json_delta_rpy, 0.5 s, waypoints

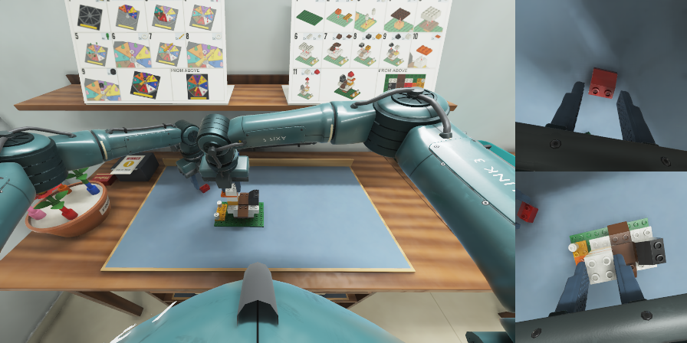R 451 76 145, 26 -1 -97, -2 -100 1, 30. L 563 206 53, 1 0 -100, 73 -68 1, 41. Base. Head 0 42. Camera 111 0 511, 74 0 -67, 0 -100 0

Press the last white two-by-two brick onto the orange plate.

{"right": {"position": {"x": 0.4, "y": -0.2, "z": 0.0}, "grip": 0.01}, "left": {"position": {"x": 1.5, "y": -2.8, "z": -29.4}, "rotation": {"roll": 0.0, "pitch": 0.1, "yaw": 0.0}}, "base": {"forward": 0.0, "left": -0.1, "turn_left": 0.0}, "head": {"pan": 0.1, "tilt": 0.0}}
